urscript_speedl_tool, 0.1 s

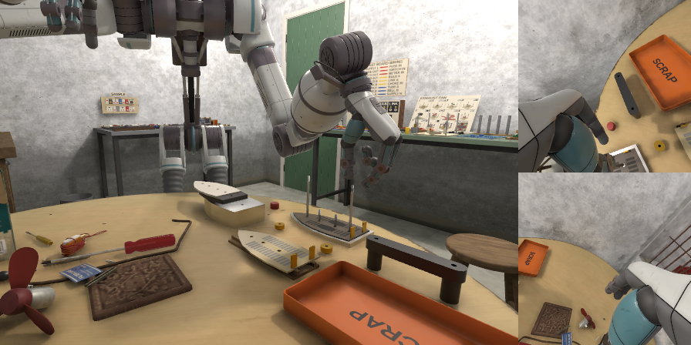R -310 -132 563, 0 100 0, 25 0 -97, 119, tips 21 -14 152, 30 130 154, 6 130 155. L 209 137 619, -18 96 21, -75 -28 60, 7, tips 21 -39 153, 23 -78 155, 9 -54 93. Base. Camera 291, 0 21 98, 100 0 0

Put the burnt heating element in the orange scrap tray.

speedl(in_tool([0.000, 0.000, 0.000, 0.00, 0.00, 0.00]), a=5) # right
rq_move(0) # right
set_thumb([0.000, 0.000, 0.000]) # right
set_index([0.000, 0.000, 0.000]) # right
set_middle([0.000, 0.000, 0.000]) # right
speedl(in_tool([0.005, -0.041, 0.133, 0.00, 0.00, 0.00]), a=5) # left
rq_move(237) # left
set_thumb([0.000, 0.000, 0.000]) # left
set_index([0.000, 0.000, 0.000]) # left
set_middle([0.000, 0.000, 0.000]) # left
set_base([0.000, 0.000, 0.00])
